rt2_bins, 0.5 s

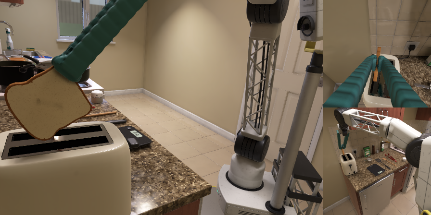R 570 857 341, 47 48 -74, 66 -75 -7, 1. Camera 339 1217 408, 18 -93 -32, -97 -21 8

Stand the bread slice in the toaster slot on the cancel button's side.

0 128 129 90 128 127 133 255
